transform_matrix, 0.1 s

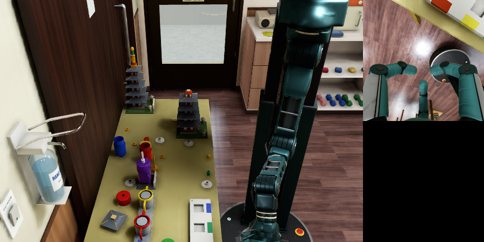R 506 -60 826, 0 0 -100, -99 -15 0, 32, tips 0 -24 136, 21 12 136, -21 12 136. Base. Camera 1199 -144 1808, -80 -20 -57, -24 97 -1
matrix: 0.151 -0.989 0.003 0.506 -0.989 -0.151 -0.003 -0.060 0.003 -0.003 -1.000 0.826; gripper: 0.032; thumb: 0.000 -0.024 0.136; index: 0.021 0.012 0.136; middle: -0.021 0.012 0.136
base: 0.000 0.000 0.000

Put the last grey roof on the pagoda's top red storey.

matrix: 0.151 -0.988 0.001 0.508 -0.988 -0.151 -0.002 -0.061 0.002 -0.001 -1.000 0.825
base: 0.027 -0.001 -0.104
